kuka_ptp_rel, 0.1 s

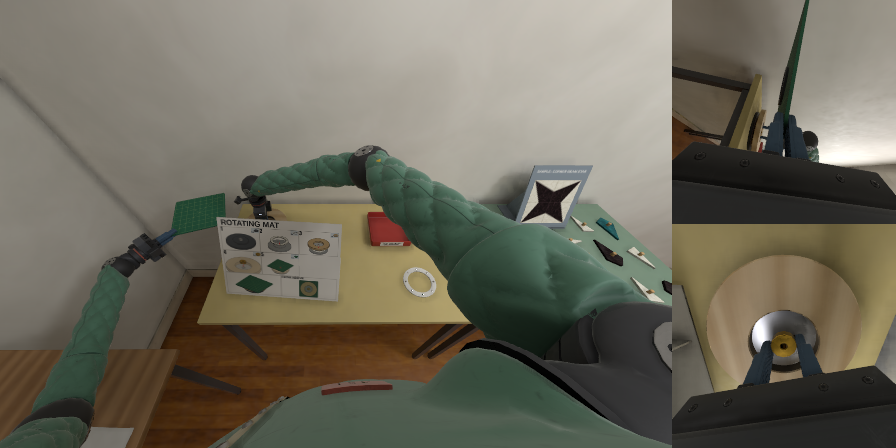R joints 77 3 -111 56 -90 65 -32, 890 126 44, 0 0 -100, 100 -3 0, 32. L joints 19 34 -7 62 129 -60 -10, 881 490 87, 65 -76 0, 0 0 100, 5. Torso joints 857. Base. Head -14 48. Camera 144 -13 814, 64 -17 -75, -25 -97 1

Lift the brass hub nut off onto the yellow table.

R: GRIP(0.5)
L: GRIP(0.0)
